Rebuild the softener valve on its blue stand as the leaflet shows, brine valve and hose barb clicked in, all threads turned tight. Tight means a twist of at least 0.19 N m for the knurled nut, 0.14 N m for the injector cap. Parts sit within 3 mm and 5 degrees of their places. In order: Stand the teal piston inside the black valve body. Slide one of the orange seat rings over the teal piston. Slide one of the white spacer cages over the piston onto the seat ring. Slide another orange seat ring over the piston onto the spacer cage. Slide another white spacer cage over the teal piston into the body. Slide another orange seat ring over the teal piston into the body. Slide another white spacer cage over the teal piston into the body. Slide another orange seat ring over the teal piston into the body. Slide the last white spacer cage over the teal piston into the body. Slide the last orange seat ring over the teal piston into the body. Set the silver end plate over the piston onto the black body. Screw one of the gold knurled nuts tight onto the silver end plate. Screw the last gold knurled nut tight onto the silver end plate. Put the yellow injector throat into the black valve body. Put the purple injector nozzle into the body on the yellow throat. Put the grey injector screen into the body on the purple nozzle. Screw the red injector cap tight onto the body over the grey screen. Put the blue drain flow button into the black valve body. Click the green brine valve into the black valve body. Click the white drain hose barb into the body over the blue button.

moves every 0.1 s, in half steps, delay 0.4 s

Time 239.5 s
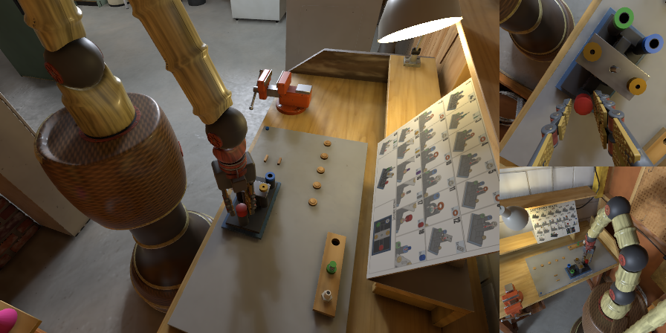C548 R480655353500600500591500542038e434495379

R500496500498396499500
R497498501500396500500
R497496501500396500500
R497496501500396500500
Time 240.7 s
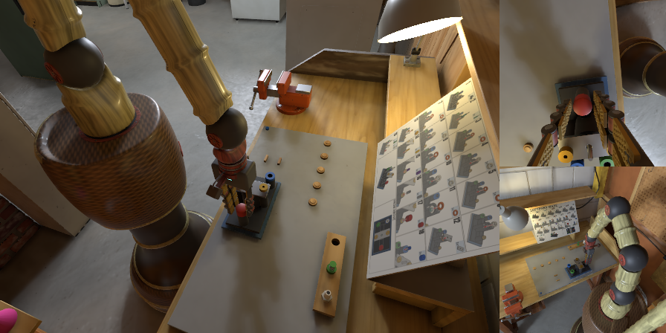C548 R480655353500600500406500534038e435495379

R497496501498404499500
R497496501500440500500
R497498503500478500500
hold
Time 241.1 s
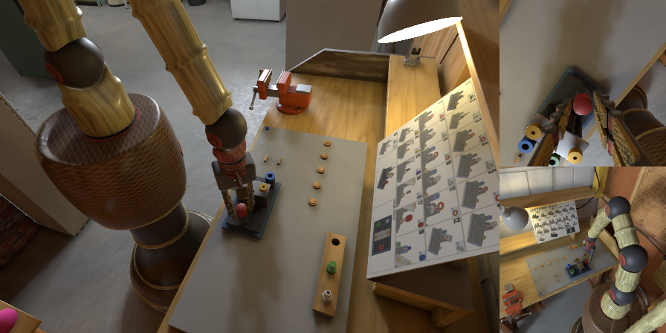C548 R480655353500600500410500457038e434495379

hold
R498496499500502500483
R498496499500504500500
R497496501500510500500
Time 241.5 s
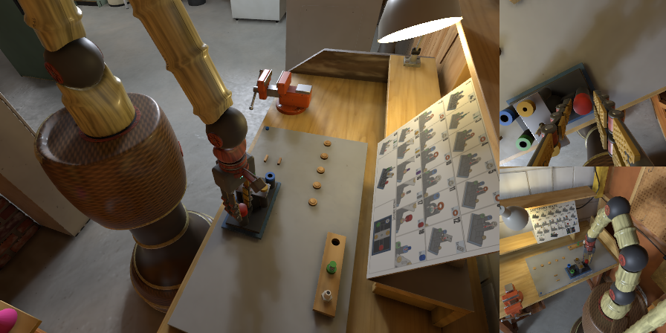C548 R480655353500600500432500427038e435495379

R497496501500520500500
R497496501500538500500
R497498501501558498500
R497498501500580500500
R497498501500596500500
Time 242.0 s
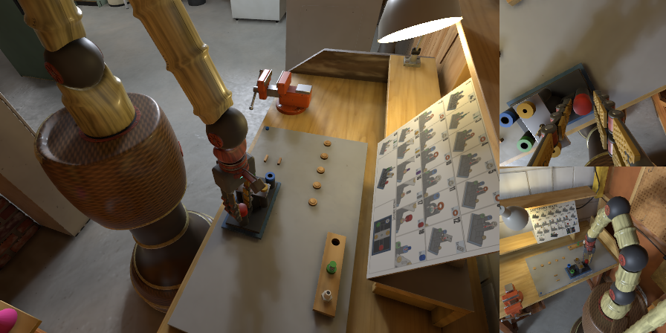C548 R480655353500600500429500430037e435495379

R497498501500602500500
R497498501500604500500
R497498501500604500500
R496498500500604500500
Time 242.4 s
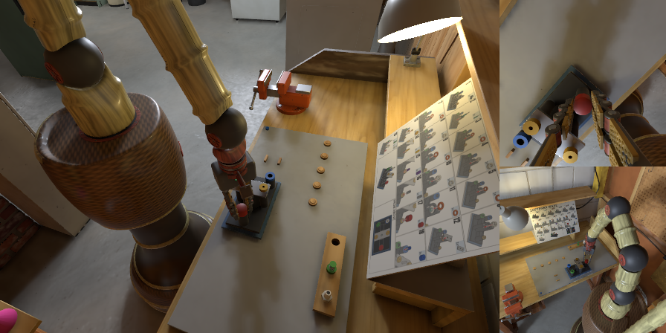C548 R480655353500600500410500457030e435495379

R496498500500604500500
R496498500500604500500
R496498500500604500500
R496498500500604500500
